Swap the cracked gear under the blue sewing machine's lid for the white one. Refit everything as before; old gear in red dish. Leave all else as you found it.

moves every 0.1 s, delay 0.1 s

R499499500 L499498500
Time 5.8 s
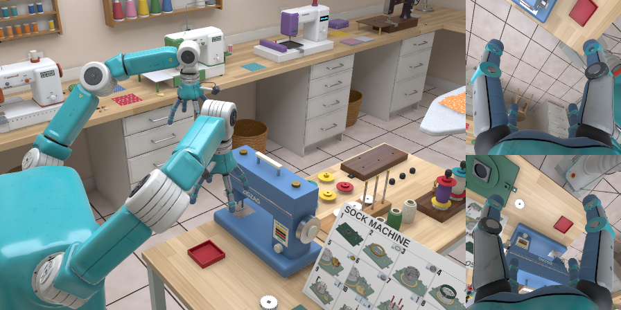C528 R493664510499600499459500591126t500427623i572500623m500572623r428500623e466625444 L469660615500600499541499409126t500573623i573500623m500427623r427500623e399625610

R499497499 L499496500
R499492499e503497499 L499492499e500499506
R498485499e504493499 L498486499e500495510
R498480500e504487499 L498480500e500490509
R498477499e503484500 L498476499e502487506
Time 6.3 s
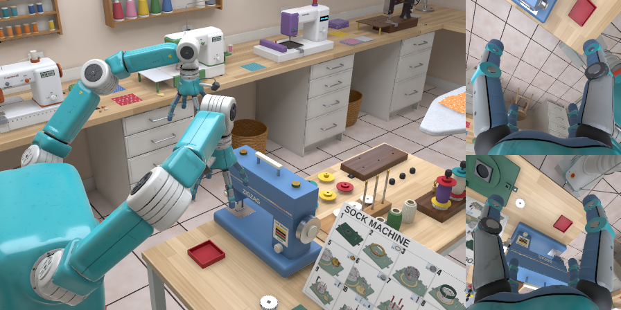C528 R493660510499600499459500591126t500427623i572500623m500572623r428500623e467623444 L468656615500600499541499409126t500573623i573500623m500427623r427500623e399624612

R499473499e502482501 L499472499e503486503
R500472500e501482502 L499472500e504486501
R499475500e501482501 L500476500e503485501
R499478500e501482500 L500479499e501483502
R499477499e501481500 L499477499e501482501
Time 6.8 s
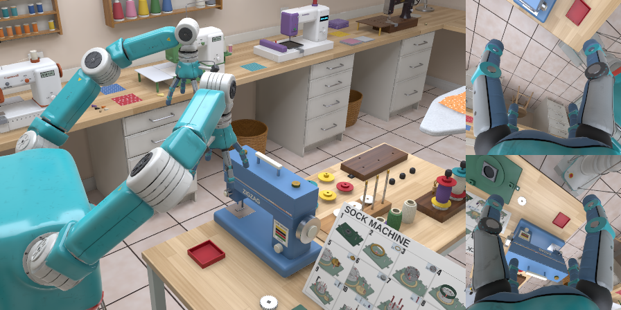C528 R493646510499600499459500591126t500427623i572500623m500572623r428500623e468613445 L468642615500600499541499409126t500573623i573500623m500427623r427500623e401616613

R499477499e501481500 L499477499e501483501
R499478500e501481500 L500477499e501483501
R500477500e501481500 L500477500e502483501
R500476500e501481500 L499476500e501482501
R499477500e501481500 L499477500e501482501
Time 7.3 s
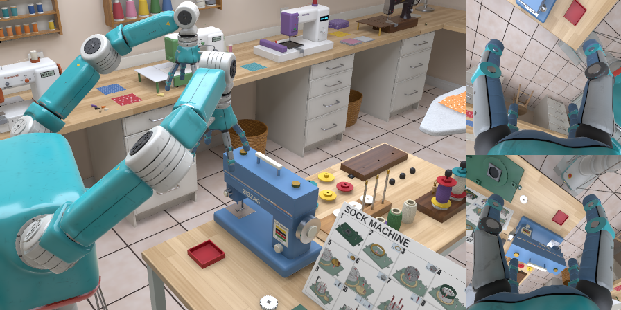C528 R493636510499600499459500591126t500427623i572500623m500572623r428500623e468602445 L469631615500600499541499409126t500573623i573500623m500427623r427500623e402606613

R499478499e501482500 L499478500e501483502
R499479499e502483500 L499479499e501484502
R499479500e502484500 L499479499e502484501
R499480500e503484500 L500480500e502485502
R499484500e504485498 L499485500e500486507
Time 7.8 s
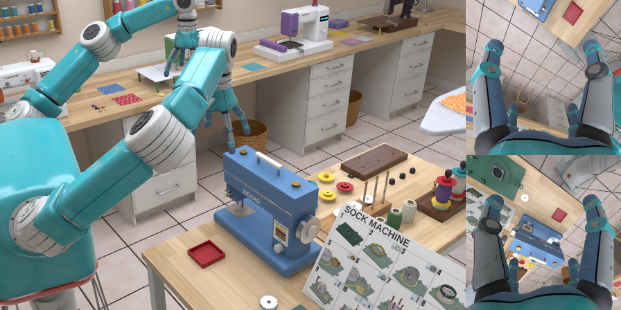C528 R493624510499600499459500591126t500427623i572500623m500572623r428500623e469592445 L469620615500600499541499409126t500573623i573500623m500427623r427500623e403597614

R499491500e504492498 L499491500e500492506
Re503500499 Le501500503
hold
hold
hold
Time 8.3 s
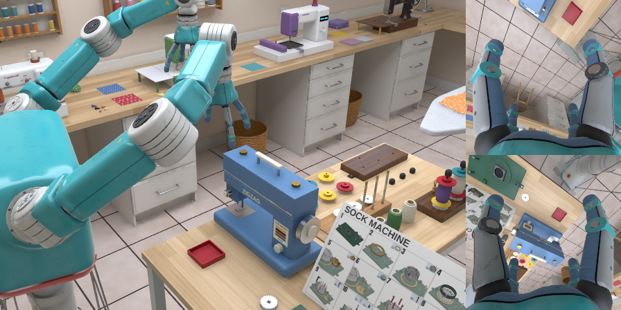C528 R494621510499600499459500591126t500427623i572500623m500572623r428500623e471589445 L469616615500600499541499409126t500573623i573500623m500427623r427500623e403594616

hold
B499500502
B494500510
B486500523
B478500537
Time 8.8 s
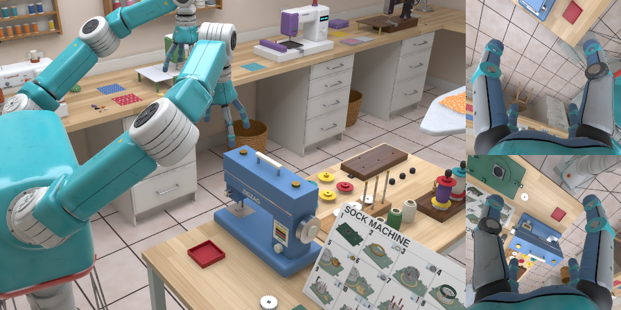C528 R493621511499600499457500590126t500427623i572500623m500572623r428500623e470589445 L466617616499600499543499410126t500573623i573500623m500427623r427500623e402593615

L494496498 B471500549
R497498499 L496497499 B465501562
R500499501 B460502573
B457502584
L498499500 B456503593
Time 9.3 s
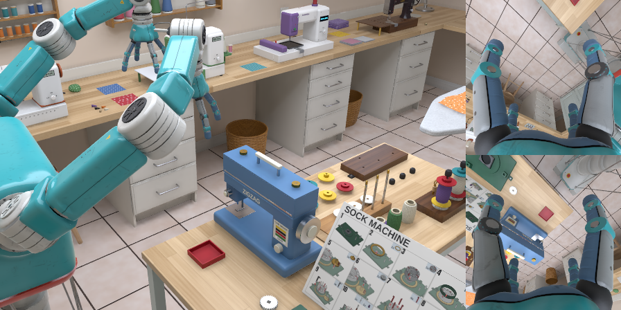C528 R475620520499600499443500582126t500427623i572500623m500572623r428500623e465589451 L431616619500600499557499418126t500573623i573500623m500427623r427500623e371593609

R499499500 B455504598
L500499500500499500500 B457505598
B460507594
L501499500500500500500 B465509586
B471511577
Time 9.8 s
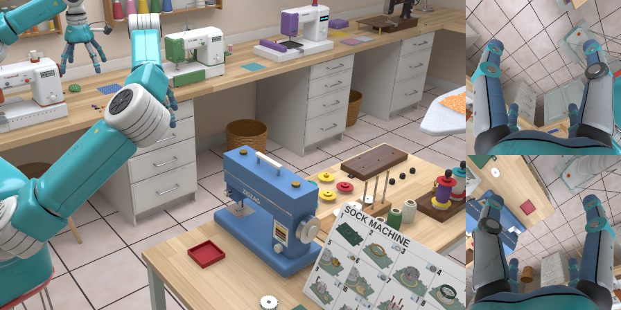C528 R450620531500600499424501565126t500427623i572500623m500572623r428500623e458589462 L383616616500600499576499435126t500573623i573500623m500427623r427500623e327593592

B479512566
L502499501 B487513554
R502499500 B495514540
L501499501 B504515529
B512516525
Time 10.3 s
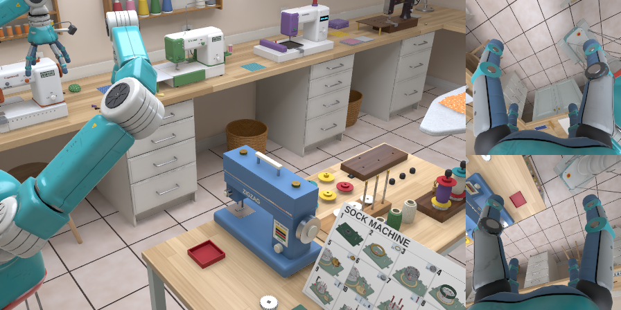C528 R437620539500600499416500554126t500427623i572500623m500572623r428500623e454589471 L360616614500600499584499446126t500573623i573500623m500427623r427500623e306593580

L501500502 B519517520
B526518516
B532518524
B538519533
B542520542
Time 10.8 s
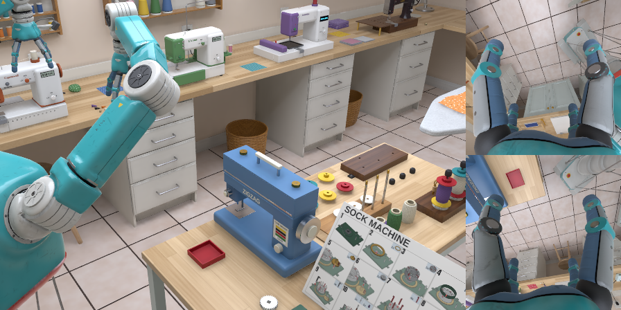C528 R432620565500600499408500539126t500427623i572500623m500572623r428500623e459589498 L343616625500600500592499461126t500573623i573500623m500427623r427500623e295593582

L498500502 B546521548
B549523552
B551524554
R499499501 B552526556
B552528556
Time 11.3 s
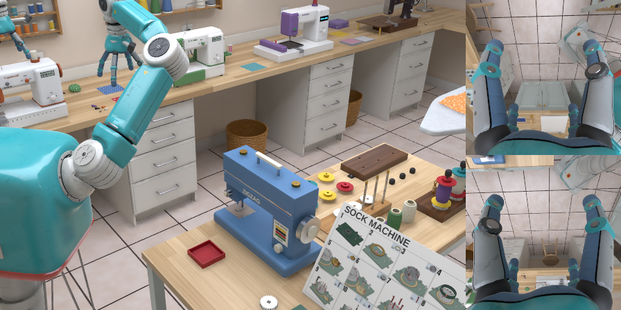C528 R417620610500600499401500513126t500427623i572500623m500572623r428500623e460589550 L314616644501600500599499487126t500573623i573500623m500427623r427500623e280593589

B551530554
B548531550
B544533545
B541535538
B536536530
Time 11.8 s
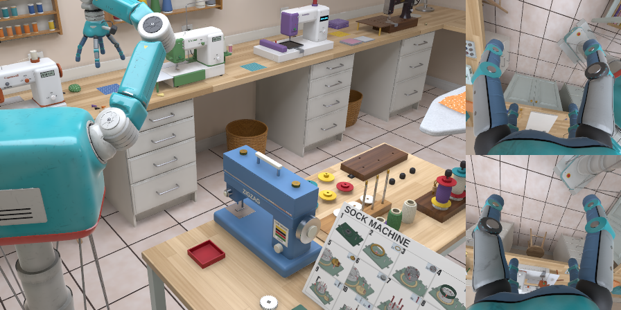C528 R389620650501600499401500486126t500427623i572500623m500572623r428500623e447589606 L282616656501600500599499515126t500573623i573500623m500427623r427500623e264593593

B529538522
B523539513
B517541502
R502498496 L501497497 B509542491
L502497498 B502543481
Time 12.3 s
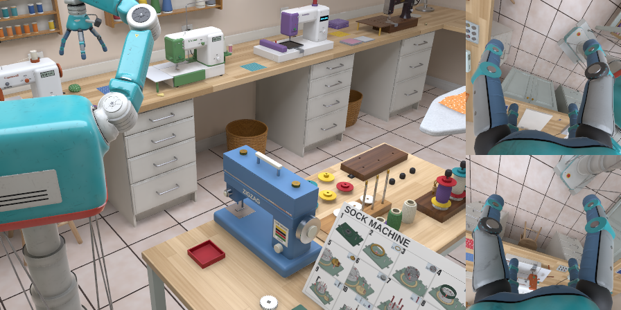C528 R372620669501600499404501472126t500427623i572500623m500572623r428500623e434589636 L264616660501600500596499528126t500573623i573500623m500427623r427500623e254593594

B502543473
B505541477
R498500501 B510541463
R498500503 L497502504 B515540445
L503499501500501500500 B519539431
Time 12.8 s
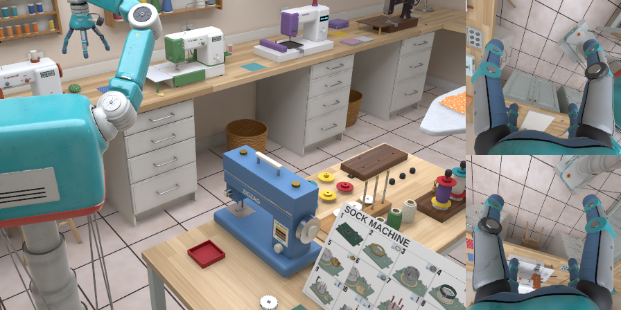C528 R374620671501600499403501475126t500427623i572500623m500572623r428500623e435589638 L266616665501600500597499525126t500573623i573500623m500427623r427500623e254593602

R504498498 L505497499 B522536422
B525533416
R499499501 B530530408
R501500502500501500500 L500500502 B533527400
B536524395
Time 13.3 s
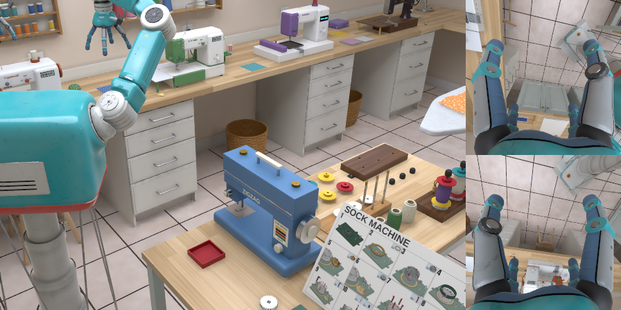C528 R395620679501600499400501497126t500427623i572500623m500572623r428500623e445589634 L288616696501600500600499503126t500573623i573500623m500427623r427500623e262593632

R502499499 L502499499 B538520394
B539516394
B541512392
B542508392
L502498500 B541505393
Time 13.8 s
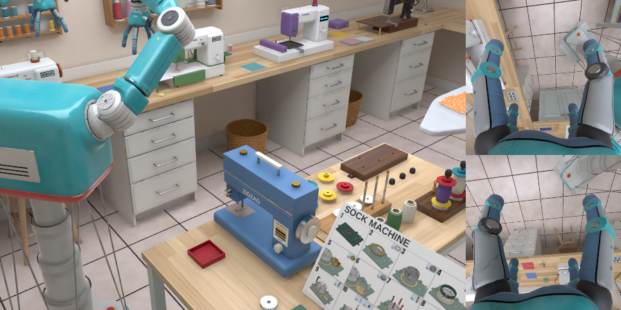C528 R425620681500600499404501527126t500427623i572500623m500572623r428500623e460589624 L328616730501600499596499474126t500573623i573500623m500427623r427500623e283594676

B541501396
B541497403
B539494415
B536492429
L498499499 B533489448
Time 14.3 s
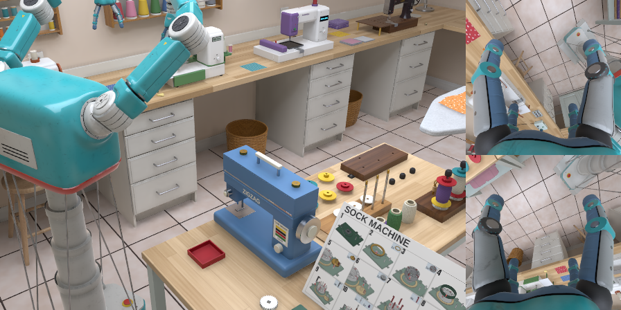C528 R454620673500600499416500555126t500427623i572500623m500572623r428500623e470589606 L377616748501600499584499446126t500573623i573500623m500427623r427500623e322593713

R499498499 B529487468
R499499501500499500500 L498499501 B524485483
B519484490
R498498499 L497498499 B513483498
L497497497 B507482507
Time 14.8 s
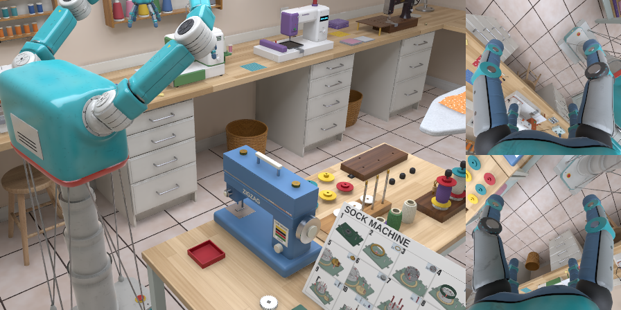C528 R474621665500600499429500571126t500427623i572500623m500572623r428500623e475589595 L415616755500600499570499429126t500573623i573500623m500427623r427500623e351594731

hold
hold
hold
hold
hold
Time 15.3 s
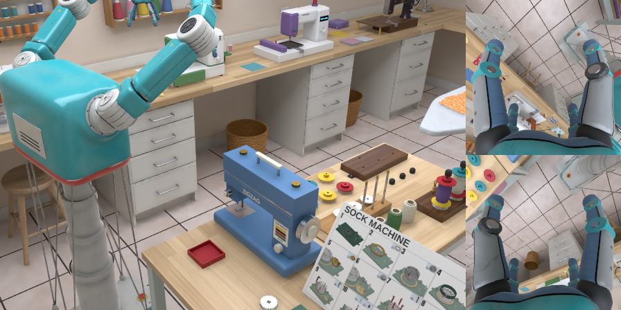C528 R474620668500600499428500569126t500427623i572500623m500572623r428500623e477589599 L412616756501600499572499431126t500573623i573500623m500427623r427500623e351593733

hold
hold
hold
hold
B501500498
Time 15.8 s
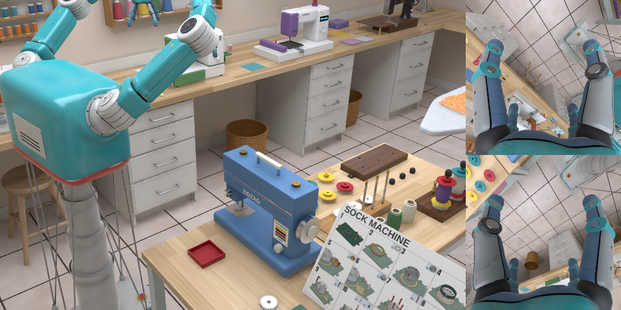C528 R474620668500600499428500569126t500427623i572500623m500572623r428500623e477589599 L412616756500600499572499431126t500573623i573500623m500427623r427500623e351593733

B504500493
B507500483
B512499475
B517498473
B521497469
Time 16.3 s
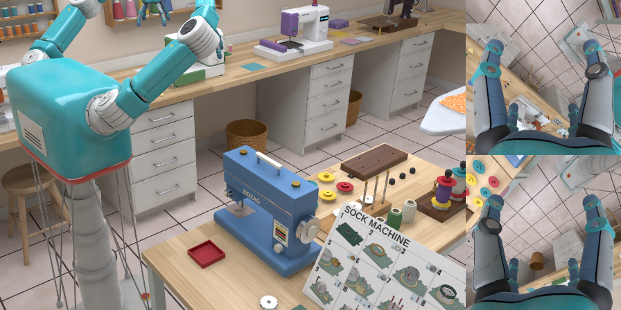C528 R480620663500600499433500574126t500427623i572500623m500572623r428500623e478589596 L424616756501600499567499426126t500573623i573500623m500427623r427500623e360593737

R502500501 L502500502 B525496462
B530495456
L502499498 B533493456
B536491454
B539489451
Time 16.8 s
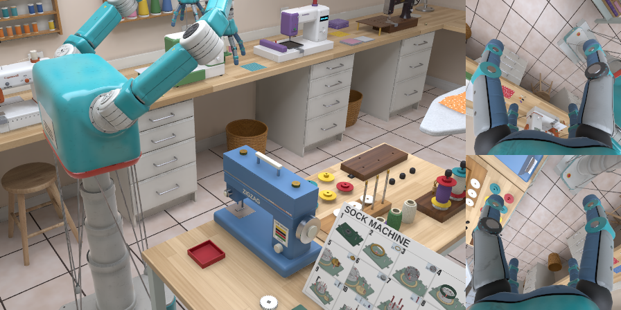C528 R498620649500600499451500587126t500427623i572500623m500572623r428500623e481589584 L464616751500600499549499413126t500573623i573500623m500427623r427500623e394593746

B542487447
B544485444
B545484442
B546482442
R499499499 L499498499 B547479442
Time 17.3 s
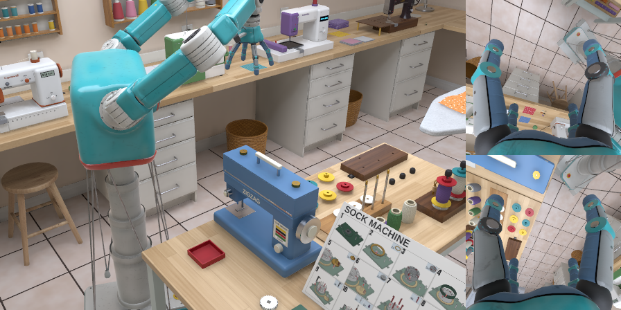C528 R517620626499600499477500597126t500427623i572500623m500572623r428500623e482589569 L514616734500600499522499403126t500573623i573500623m500427623r427500623e445594749

B548477443
R500499499 B549475444
B548473446
B546472449
B543470454
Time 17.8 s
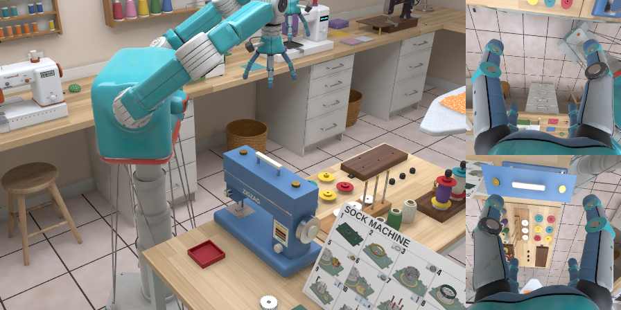C528 R531620598499600500507500600126t500427623i572500623m500572623r428500623e480589553 L559616702499600499493499400126t500573623i573500623m500427623r427500623e497593736

B540468460
B537466466
B533465471
B528463477
B523462486
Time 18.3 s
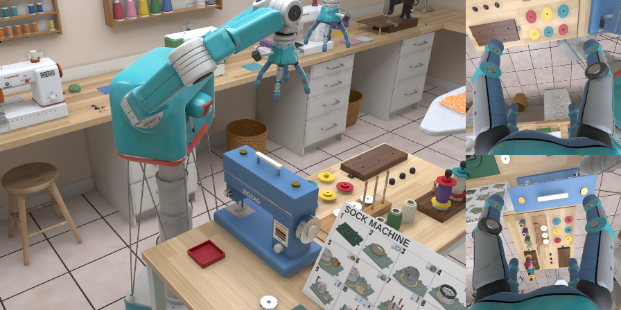C528 R537620575499600500528500596126t500427623i572500623m500572623r428500623e477589542 L587616671499600499471499404126t500573623i573500623m500427623r427500623e536593716

B518461494
L497498502 B513459501
R498498502 L497498502 B508458509
hold
hold
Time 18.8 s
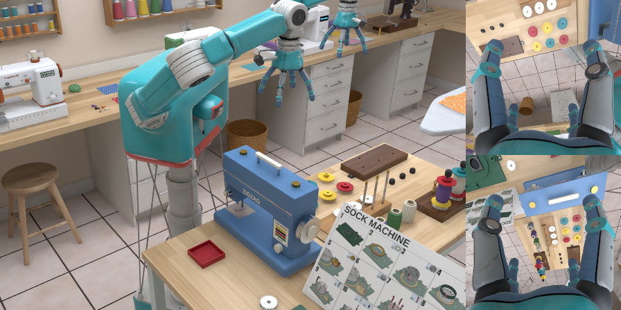C528 R539620567499600500536500593126t500427623i572500623m500572623r428500623e476589537 L596616658499600499464499407126t500573623i573500623m500427623r427500623e551593705

L498498504
hold
L499498497
R499499499
hold
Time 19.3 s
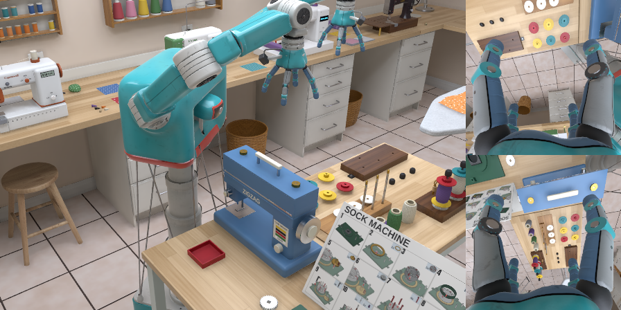C528 R541620569499600500533500595126t500427623i572500623m500572623r428500623e480589538 L596616662499600499467499406126t500573623i573500623m500427623r427500623e549593709

hold
hold
hold
R505508493500506500500t500505500i495500500m500495500r505500500 L489507493500508499500t500495500i495500500m500505500r505500500e498496510 B500500500
R508516486500511499500t500512500i488500500m500488500r512500500 L476517486501518499500t500488500i488500500m500512500r512500500e499497516
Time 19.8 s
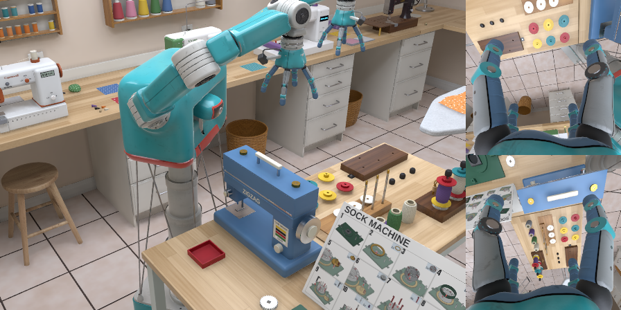C528 R541621569499600500534500594126t500428623i572500623m500572623r428500623e479589538 L595616662500600499466499406126t500573623i573500623m500427623r427500623e549593708

R510521483500510499500t500512500i489500500m500489500r511500500 L465525478501529500500t500488500i488500500m500512500r512500500e501501516
R508522483500507499500t500509499i490500499m500490499r510500499 L458530473500537500500t500490500i489500500m500511500r511500500
R508523485500505500500t500506499i490500499m500490499r510500499 L454532471500543500500t500494500i489500500m500511500r511500500
R509525487500503500500t500505500i489500500m500489500r511500500 L455534472500546500500t500495500i489500500m500511500r511500500
R509527489500502500500t500505500i488500500m500488500r512500500 L457533472500548501500t500495500i489500500m500511500r511500500
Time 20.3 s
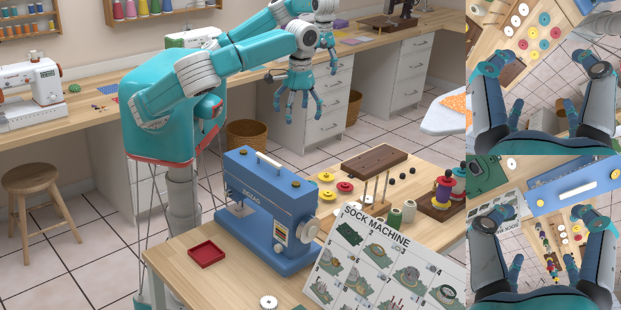C528 R546632561500600500547500588101t500442623i557500623m500557623r443500623e481594534 L577630651501600500421501439101t500558624i557500624m500443624r443500624e550595715

R506528490500502500500t500506500i488500500m500488500r512500500 L457532472500548501500t500494500i489500500m500511500r511500500
R503528493500502500500t500507500i488500500m500488500r512500500 L457531473500548500500t500493500i489500500m500511500r511500500e506512482
R502528497500502500500t500508500i488500500m500488500r512500500 L457530475500548500500t500492500i488500500m500512500r512500500
R501529500t500509500i488500500m500488500r512500500 L458530475501548500500t500491500i488500500m500512500r512500500
R500530501500501499500t500509500i489500500m500489500r511500500 L459531474501547501500t500491500i488500500m500512500r512500500
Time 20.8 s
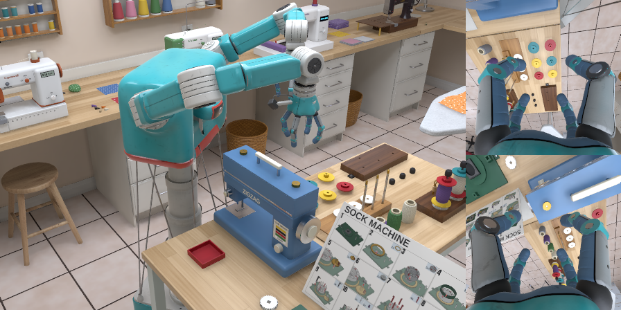C528 R549650556500600500551500586072t500453623i538500623m500538623r462500623e482601530 L551650634501600500406501535072t500547624i539500624m500461624r461500624e554602707

R498530501t500512500i495500500m500495500r505500500 L459532473500548501500t500489500i494500500m500506500r506500500
R497529501500501500500t500512500i496500500m500496500r504500500 L457531473500548500500t500488500i495500500m500505500r505500500e500518465
R497530502t500506500 L455532472500547500500t500496499i493500498m500507498r507500498e497522460
R498529503500501500500t500508498i483500495m500483495r517500495 L455533472500545500500t500485495i477500491m500523491r523500491e495528458
R498529503t500503500i499500500m500499500r501500500 L457533472500542500500t500497499i497500499m500503499r503500499e491526459
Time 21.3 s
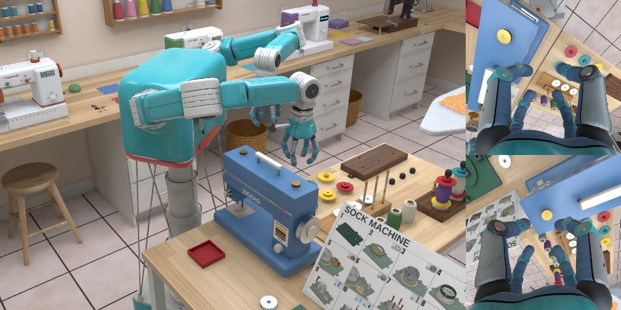C528 R549667557500600500552500585048t500467623i529500623m500529623r471500623e483607527 L527669619500600500470500595046t500533623i527500623m500473623r473500623e555613688

R497529503t500508498i491500497m500491497r509500497 L460530474500537500500t500488496i488500495m500512495r512500495
R497526503t500501501i507500502m500507502r493500502 L468523481500527500500t500502502i512500504m500488504r488500504
R498522503 L477515487500517500500
R499512502500501500500 L489507494500508500500
R499503501
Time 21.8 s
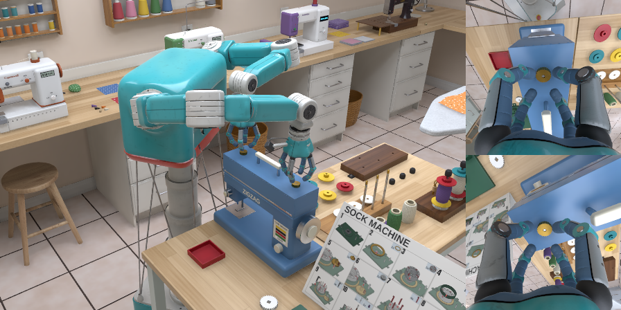C528 R548682558500600500553500585041t500472623i527500623m500527623r473500623e485613525 L510682608500600500522500597039t500527622i526500622m500474622r474500622e549624670

hold
hold
hold
R499498500
R498497500 L499498500
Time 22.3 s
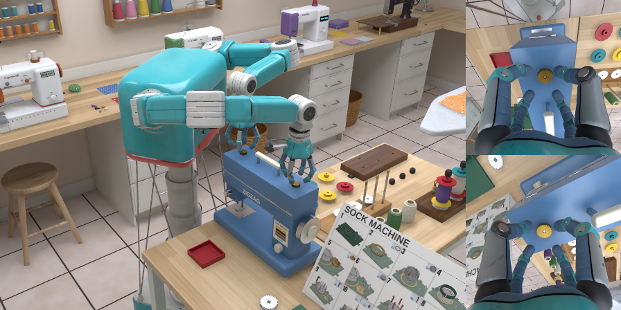C528 R548682558500600500553500585044t500472623i529500623m500529623r471500623e485613525 L510682608500600500523500597043t500528623i529500623m500471623r471500623e548624669

hold
L498498501
L499498501
hold
R500499501
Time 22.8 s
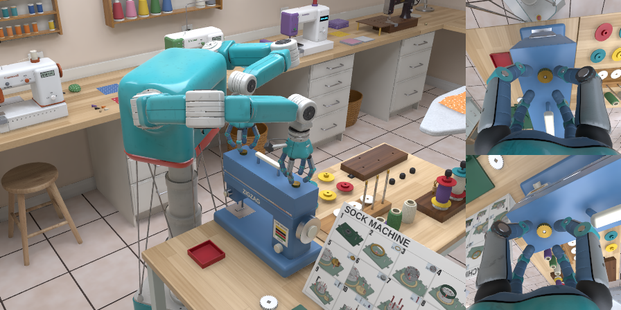C528 R548682558500600500553500585044t500472623i529500623m500529623r471500623e485613525 L510682608500600500523500597043t500528623i529500623m500471623r471500623e548624669

R500506502 L501501500
R500512502 L503504501500501500500
R500513501 L503507501
R500510501 L500509500
R499505501 L498509500
